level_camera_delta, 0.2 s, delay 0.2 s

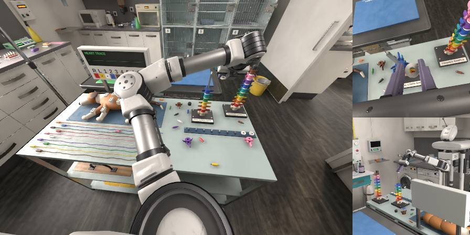R 228 267 533, 6 71 70, 100 0 -9, 26. Base. Camera 606, 0 72 69, 100 0 0

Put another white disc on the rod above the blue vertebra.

R458482551500500500474 B500500500
